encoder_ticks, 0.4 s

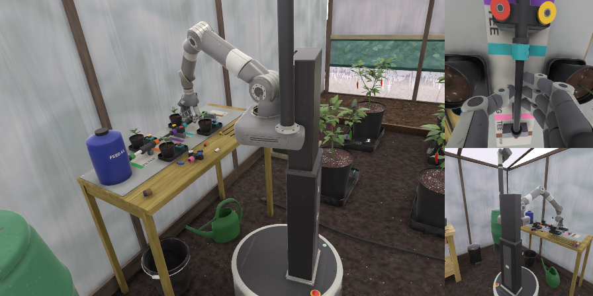R joints 14 54 -23 84 14 48 -46, 635 -318 60, 8 -5 -100, 97 -22 9, 10, tips 0 -18 175, 30 15 178, 0 15 178, -30 15 178. Torso joints 858. Base. Camera -309 1227 794, 39 -79 -47, -92 -39 -11
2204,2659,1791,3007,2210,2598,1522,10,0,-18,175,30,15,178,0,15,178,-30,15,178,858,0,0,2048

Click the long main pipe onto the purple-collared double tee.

2190,2655,1790,3017,2211,2592,1535,0,0,0,167,30,3,173,0,3,173,-30,4,174,858,0,0,2047
